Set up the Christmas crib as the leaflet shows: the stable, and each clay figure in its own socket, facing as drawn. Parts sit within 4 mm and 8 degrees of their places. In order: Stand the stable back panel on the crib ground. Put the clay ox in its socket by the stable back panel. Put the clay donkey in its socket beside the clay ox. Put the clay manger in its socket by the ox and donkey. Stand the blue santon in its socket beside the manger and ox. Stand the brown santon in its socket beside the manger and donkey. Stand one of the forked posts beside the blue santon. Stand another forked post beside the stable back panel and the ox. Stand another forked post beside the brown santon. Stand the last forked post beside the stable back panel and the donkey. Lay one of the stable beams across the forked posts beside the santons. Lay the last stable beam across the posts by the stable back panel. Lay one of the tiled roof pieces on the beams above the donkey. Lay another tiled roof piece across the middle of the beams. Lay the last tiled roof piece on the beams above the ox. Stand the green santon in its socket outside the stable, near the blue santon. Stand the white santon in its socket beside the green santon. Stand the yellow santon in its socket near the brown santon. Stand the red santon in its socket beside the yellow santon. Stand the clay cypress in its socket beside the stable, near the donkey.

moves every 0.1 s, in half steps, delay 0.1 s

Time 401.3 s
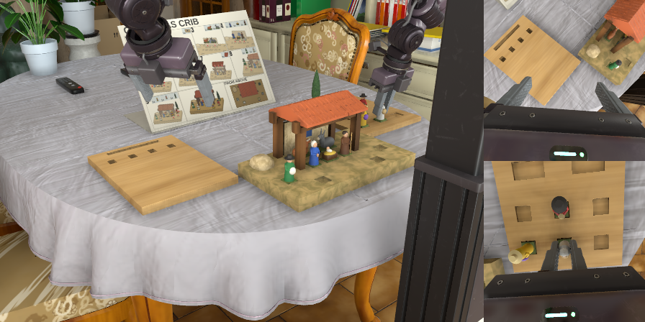C524 R590611568485597521582500557018e658493540 L471566466518585550594500466110e463447385

R499454459
R496468430e516478501
R495482410
R493492399
R492496393
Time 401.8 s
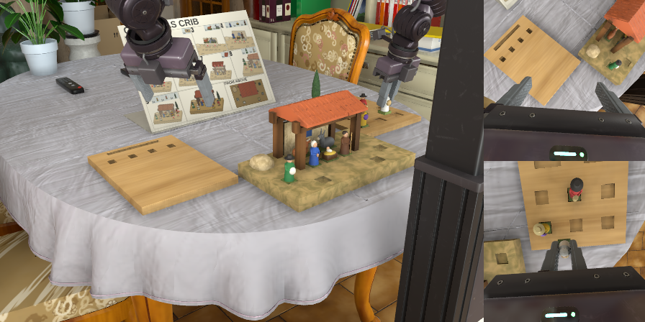C524 R589601555485597521582500557018e663486540 L471566466518585550594500466110e463447385

R494496395
R494496395
R490498395
R484498396
R473496400
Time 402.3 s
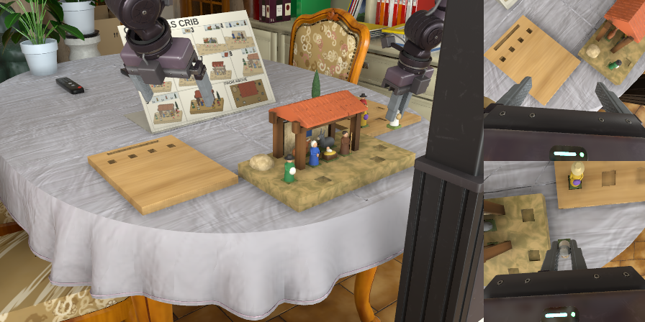C524 R587600525485597520582500557018e664492533 L471566466518585550594500466110e463447385

R459496408e461562469
R446496413e444568470
R432496423
R423498432
R418498437
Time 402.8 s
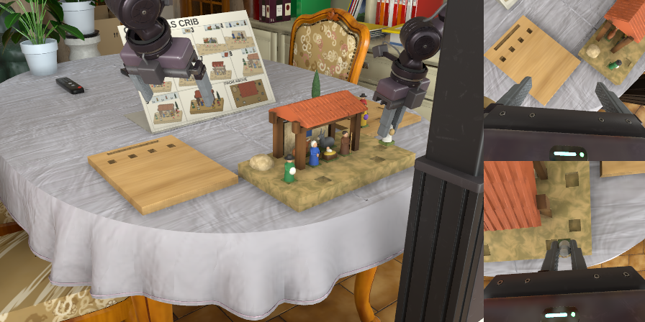C524 R574599500485597521582501558018e652509523 L470566466518585550594500466110e463447385

R417496439
R419494439e402544471
R420496437
R419496439
R425498442
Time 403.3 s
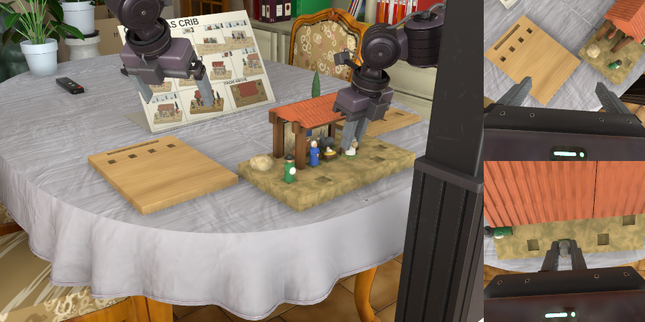C524 R550599483485597521582500557018e626523513 L470566466518585550594500466110e463447385

R448514460500500500500
R474528477
R493520493
hold
R504500501
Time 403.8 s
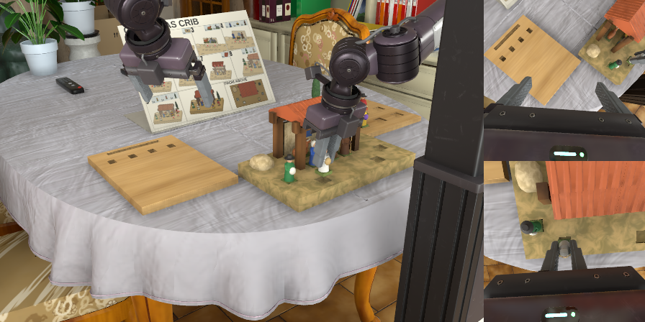C524 R538603473486597521582500557018e615525503 L470566466518585550594500466110e463447385

hold
hold
R502506500
R502514500500500498500
R504516499
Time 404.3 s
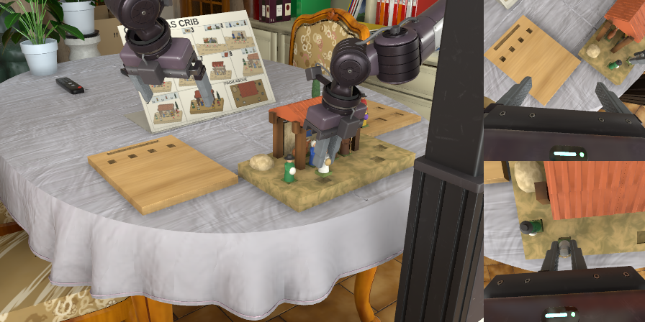C524 R538603473485597521582500557018e615525502 L470566466518585550594500466110e463447385

R502512498
R502510500
R502510500
hold
hold
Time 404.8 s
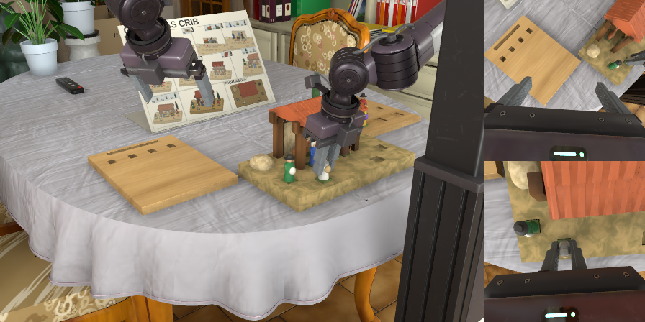C524 R538607473486597521582499557018e616525500 L470566466518585550594500466110e463447385

R502500500
hold
R502500500500502500510
hold
hold
hold
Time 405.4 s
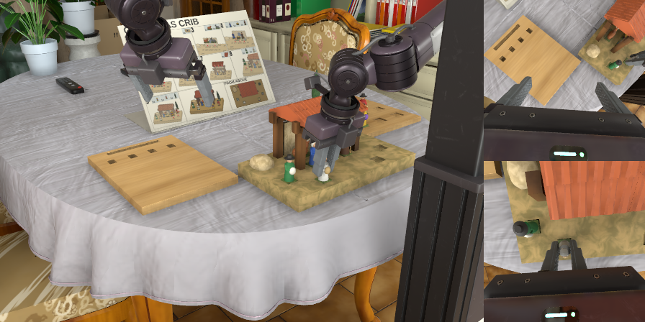C524 R538607473487597521582499557018e615525500 L470566466518585550594500466110e463447385

hold
hold
R502494498
R502466500
R504434503
R507412507e459496572
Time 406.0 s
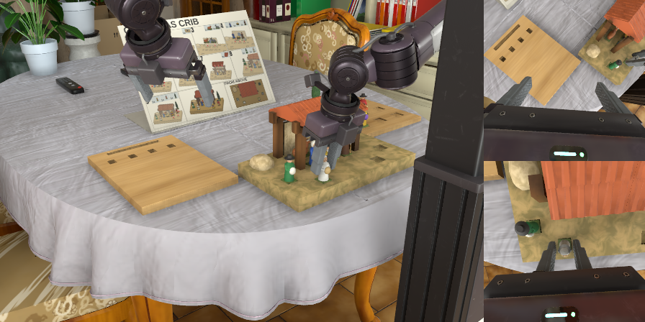C524 R538604473486597521582499557028e615525501 L470566466518585550594500466110e463447385

R518406513500500500507e433488602
R549436535e462478611
R578472554e521472603
R590494565
R592508565
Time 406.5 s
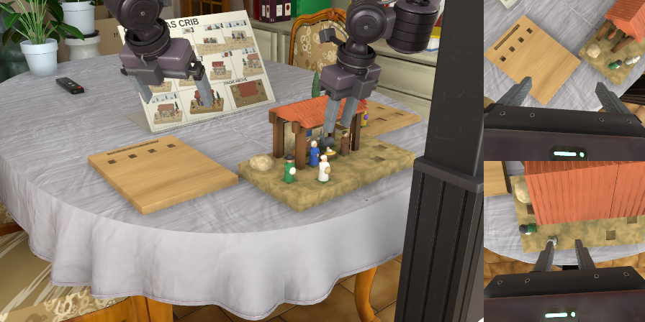C524 R547586481486597521582500557035e609521527 L470566466518585550594500466110e463447385

R590514565
R588514566
R580512575
R569514583
R550514594502498502500
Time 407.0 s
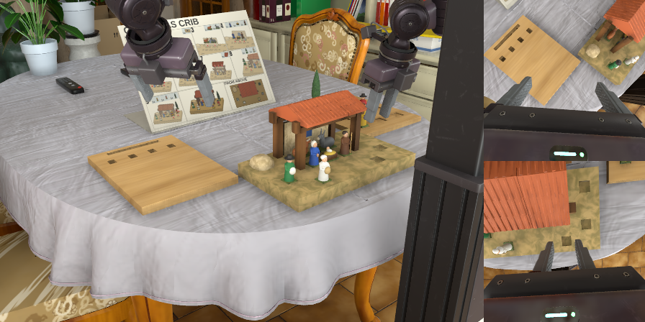C524 R571589500487597521582499557035e645509531 L471566465518585550594500466110e463447385

R533514601e567432510
R516514604e540450513
R504514606
R497512607
R497510607
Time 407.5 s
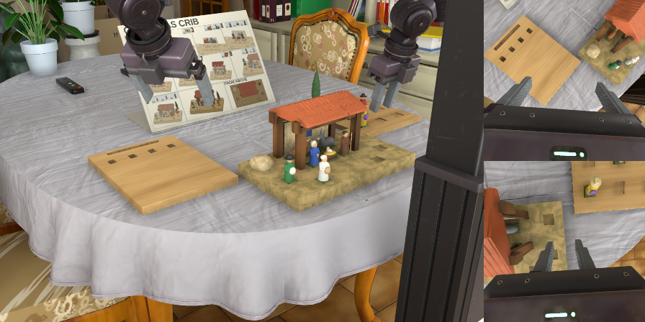C524 R578593528485597522582500557035e662494533 L470566466518585550594500466110e463447385

R496510605
R495512601
R497516577
R498518546e483510513
R500512522
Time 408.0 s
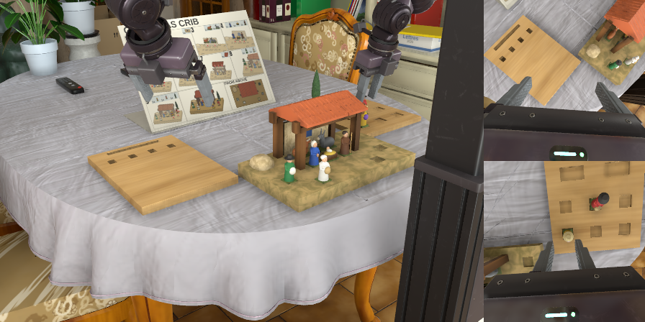C524 R576597555486597521582500557035e659496535 L471566466518585550594500466110e463447385

hold
hold
hold
hold
hold
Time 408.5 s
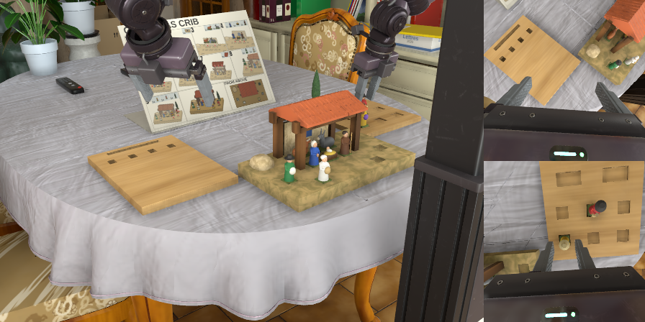C524 R576598558485597521582500557035e658496537 L471566466518585550594500466110e463447385

R500520498
R500542498500500502500
R502546498
R502542500500500500500
R500532498
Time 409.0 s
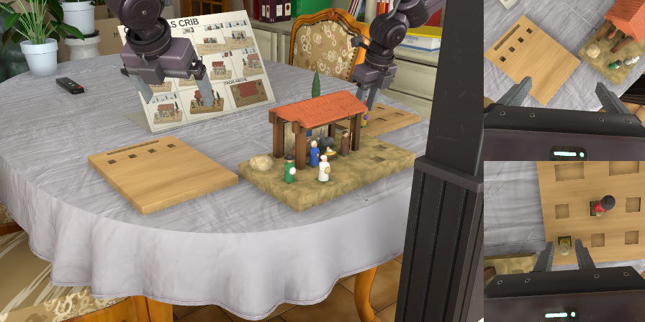C524 R576607558485597521582500557035e656500535 L471566466518585550594500466110e463447385

R502520500
R502510500
hold
hold
R502498498500500500465
hold
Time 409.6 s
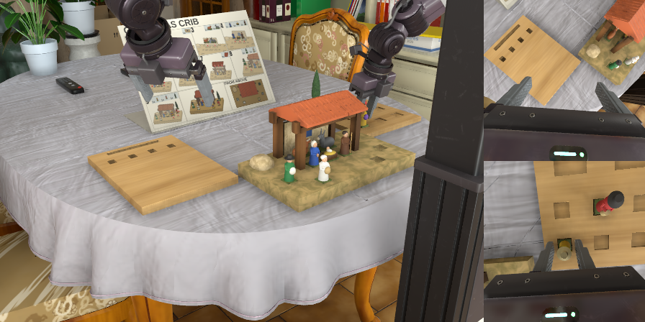C524 R576611558485597521582500557035e653502534 L471566466518585550594500466110e463447385

R502500498
hold
hold
hold
R502496498
R503476496
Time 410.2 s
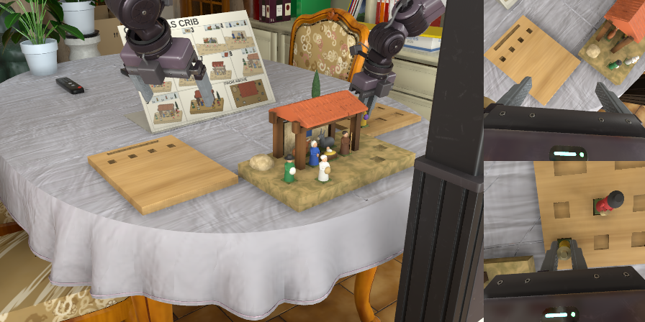C524 R576611558485597521582500557019e653502534 L471566466518585550594500466110e463447385

R502454490
R502452466
R507460438
R509474416
R507486404
